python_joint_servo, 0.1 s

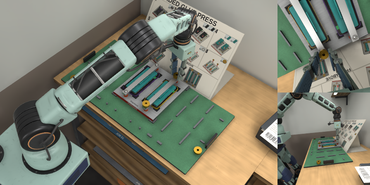R joints 32 57 35 73 -34 61 -152, 627 -124 79, 0 0 -100, 34 94 0, 29. Torso joints 410. Base. Camera -250 -516 1137, 52 34 -78, 56 -83 1
arm.servo_j([0.551, 0.996, 0.619, 1.272, -0.597, 1.060, -2.650])
arm.gripper.move(0.029)
torso.move(0.410)
base.move(0.000, 0.000, 0.000)

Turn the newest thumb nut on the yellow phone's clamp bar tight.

arm.servo_j([0.508, 0.973, 0.536, 1.270, -0.515, 1.038, -2.294])
arm.gripper.move(0.000)
